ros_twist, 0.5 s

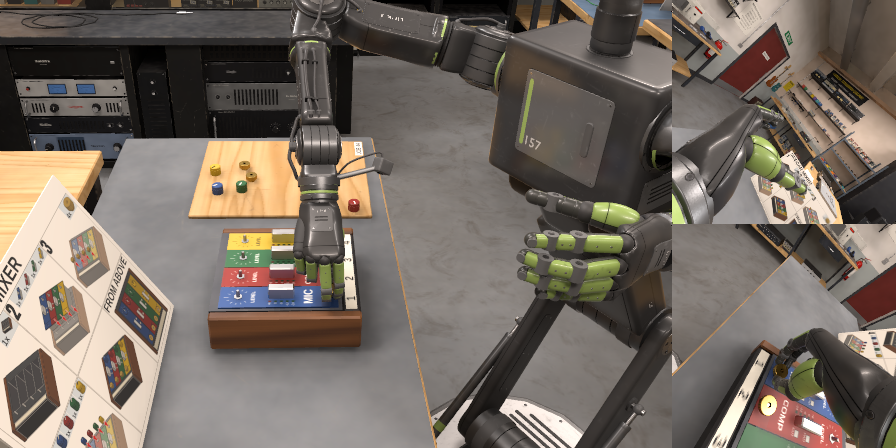R 462 -103 93, -2 0 -100, 53 85 -1, 17, tips 15 30 124, 24 61 125, 6 63 125, -10 40 59, -21 40 53. L 469 256 419, 63 -77 9, -76 -64 -13, 96, tips 15 12 123, 21 -106 124, 4 -106 125, -13 -107 122, -28 -104 102. Base. Camera 951 599 782, -48 -68 -55, -82 57 2

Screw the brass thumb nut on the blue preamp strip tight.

right_twist: {linear: {x: 0.000, y: 0.000, z: -0.001}, angular: {x: -0.01, y: 0.00, z: -1.13}}
right_gripper: {position: 0.002}
right_thumb: {thumb_x: 0.000, thumb_y: 0.000, thumb_z: 0.000}
right_index: {index_x: 0.000, index_y: 0.000, index_z: 0.000}
right_middle: {middle_x: 0.000, middle_y: 0.000, middle_z: 0.000}
right_ring: {ring_x: -0.002, ring_y: 0.003, ring_z: -0.004}
right_little: {little_x: -0.001, little_y: 0.002, little_z: -0.002}
left_twist: {linear: {x: 0.001, y: 0.001, z: 0.000}, angular: {x: 0.00, y: 0.00, z: 0.00}}
left_gripper: {position: 0.096}
left_thumb: {thumb_x: 0.000, thumb_y: 0.000, thumb_z: 0.000}
left_index: {index_x: 0.000, index_y: 0.000, index_z: 0.000}
left_middle: {middle_x: 0.000, middle_y: 0.000, middle_z: 0.000}
left_ring: {ring_x: 0.000, ring_y: 0.000, ring_z: 0.000}
left_little: {little_x: 0.000, little_y: 0.000, little_z: 0.000}
cmd_vel: {linear: {x: 0.000, y: 0.000}, angular: {z: 0.000}}
